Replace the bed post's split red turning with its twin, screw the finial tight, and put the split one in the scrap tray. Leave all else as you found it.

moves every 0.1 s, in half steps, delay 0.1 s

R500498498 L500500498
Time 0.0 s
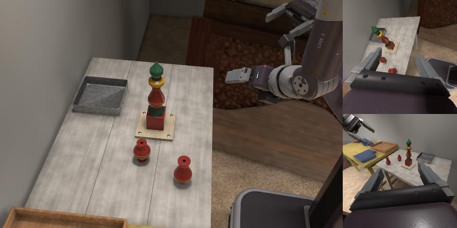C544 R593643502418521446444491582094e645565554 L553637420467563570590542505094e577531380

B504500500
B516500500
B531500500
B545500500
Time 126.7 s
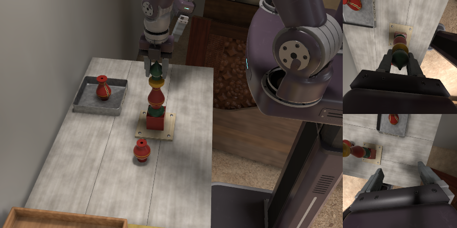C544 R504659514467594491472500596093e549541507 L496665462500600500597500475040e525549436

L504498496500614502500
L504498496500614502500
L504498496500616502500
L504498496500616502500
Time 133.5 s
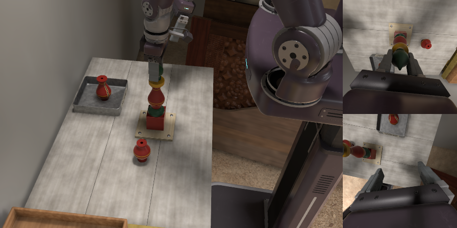C544 R504659514467594491472500596093e549541507 L495665463500600500467500406040e525550436

L507498495498614500500
L507498495498614500500
L505498492498614502500
L505498492498614502500
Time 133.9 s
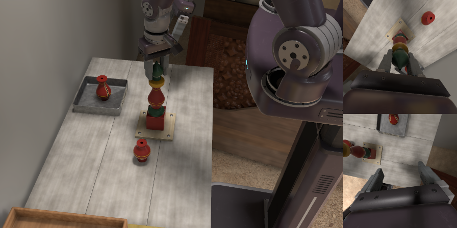C544 R504659514467594491472500596093e549541507 L496665463500600501408501460040e525550436

L505498492498616502500
L503498492498616502500
L503498492500614502500
L503498492500616502500
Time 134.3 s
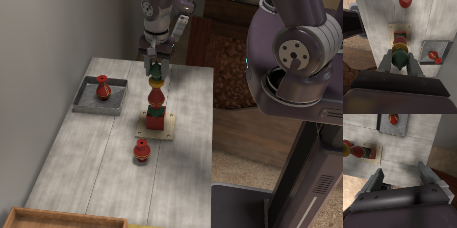C544 R504659515467594491472500596093e549541507 L496665463501600500405501531040e525550436

L501498492500616504500
L501498494500614504500
L501498494500614502500
L501498494500614502500
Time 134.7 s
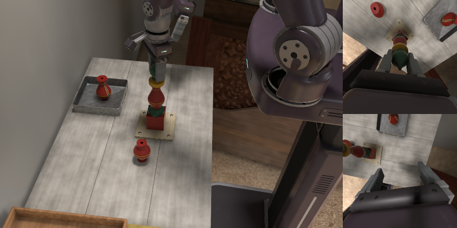C544 R504659514467594491472500596093e549541507 L496665463500600500468500595040e525550436

L500498496502614502500
L500498496500608502500
L500498496500570500500
hold
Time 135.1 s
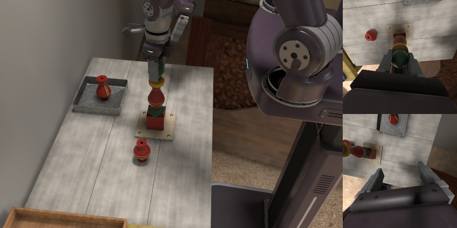C544 R504659514467594491472500596093e549541507 L496665462500600500537500593040e525550436

hold
hold
L500498496502456500510
L500498496502410500500
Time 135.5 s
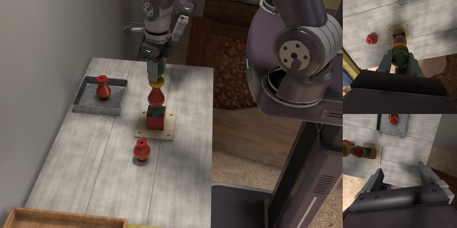C544 R504659514467594491472500596093e549541507 L496665462500600500546500589045e525550436

L502498498500390500500
L502498498500390500500
L502498498500390500500
L502498498500388498500
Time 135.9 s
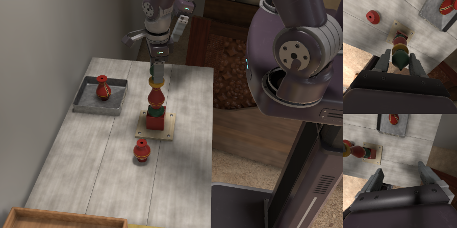C544 R504659514467594491472500596093e549541507 L496665462500600500470500596050e525550436

L502498498500388498500
L500498498500388500500
L502500498500390500500
L502500498502390500500
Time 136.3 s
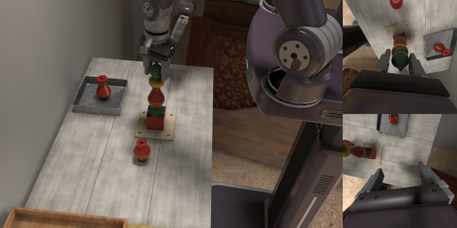C544 R504659514467594491472500596093e549541507 L496665462500600500410500545050e525550436

L502498498502390500500
L502498498500388500500
L502498498500388498500
L500498498500390498500
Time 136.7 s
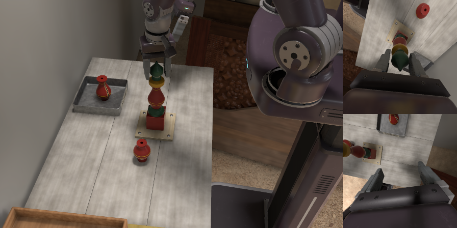C544 R504659514467594491472500596093e549541507 L496665462500600500406500466050e525550436

L500498498500390500500
L502498498500390500500
L502498498502388500500
L502498496502388500500
